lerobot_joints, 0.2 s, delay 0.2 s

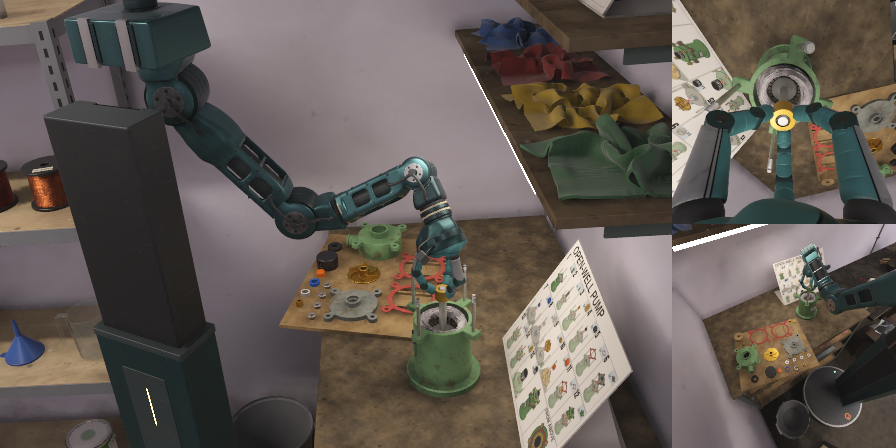R joints 68 33 83 -31 -89 -134, 211 -495 224, -1 -1 -100, 52 85 -2, 25, tips 0 -22 151, 17 10 151, -17 10 151. Torso joints 845. Base. Camera -928 -946 1041, 75 46 -47, 48 -87 -8
{"j1.pos": 68.5, "j2.pos": 32.6, "j3.pos": 83.4, "j4.pos": -31.5, "j5.pos": -88.7, "j6.pos": -134.3, "grip.pos": 17, "thumb_x.pos": 0.0, "thumb_y.pos": -22.1, "thumb_z.pos": 151.2, "index_x.pos": 17.3, "index_y.pos": 10.0, "index_z.pos": 150.6, "middle_x.pos": -16.9, "middle_y.pos": 9.8, "middle_z.pos": 151.0, "t1.pos": 844.5, "forward.pos": 0.0, "left.pos": 0.0, "turn_left.pos": 0.0}

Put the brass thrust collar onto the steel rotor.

{"j1.pos": 68.4, "j2.pos": 29.9, "j3.pos": 74.2, "j4.pos": -32.2, "j5.pos": -78.5, "j6.pos": -127.8, "grip.pos": 7, "thumb_x.pos": 0.0, "thumb_y.pos": -8.1, "thumb_z.pos": 145.1, "index_x.pos": 4.3, "index_y.pos": -3.0, "index_z.pos": 142.6, "middle_x.pos": -3.9, "middle_y.pos": -2.2, "middle_z.pos": 143.0, "t1.pos": 844.6, "forward.pos": 0.0, "left.pos": 0.0, "turn_left.pos": 0.0}
